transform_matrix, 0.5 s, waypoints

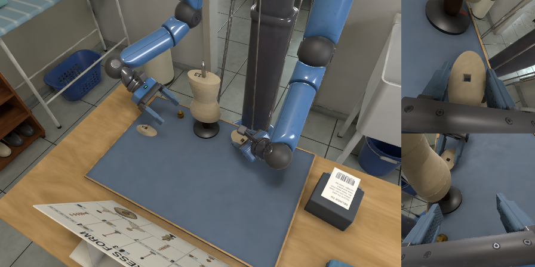R 422 -164 129, 0 83 -55, 100 0 -1, 89. L 362 90 47, -49 -63 -61, -87 41 28, 55. Base. Camera 930 278 821, -53 -33 -78, -48 88 -5
right matrix: 0.006 1.000 0.000 0.422 0.551 -0.004 0.834 -0.164 0.834 -0.005 -0.551 0.129; gripper: 0.089
left matrix: -0.073 -0.870 -0.487 0.362 -0.663 0.407 -0.629 0.090 0.745 0.277 -0.607 0.047; gripper: 0.055
base: 0.000 0.000 0.000

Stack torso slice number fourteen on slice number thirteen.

right matrix: 0.007 1.000 0.000 0.422 0.552 -0.004 0.834 -0.164 0.833 -0.006 -0.553 0.129
left matrix: -0.180 -0.925 -0.335 0.393 -0.518 0.378 -0.767 0.078 0.836 0.036 -0.547 0.046; gripper: 0.050
